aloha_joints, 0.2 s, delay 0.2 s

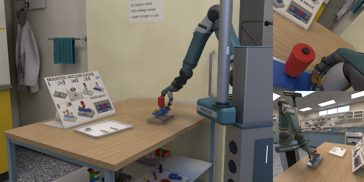R joints -32 16 140 -15 12, 410 248 74, -4 12 -99, 92 39 1, 16, tips 11 31 123, 24 61 125, 6 63 125. Torso joints 609. Base. Camera -1207 927 455, 94 -29 -16, -30 -96 -1
[-0.566, 0.286, 2.445, -0.253, 0.211, 0.17, 0.011, 0.031, 0.123, 0.024, 0.061, 0.125, 0.006, 0.063, 0.125, 0.609, 0.000, 0.000, 0.000]

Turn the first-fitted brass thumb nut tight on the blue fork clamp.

[-0.557, 0.289, 2.458, -0.281, 0.306, 0.01, 0.025, 0.060, 0.111, 0.022, 0.051, 0.121, 0.005, 0.047, 0.118, 0.609, 0.000, 0.000, 0.000]
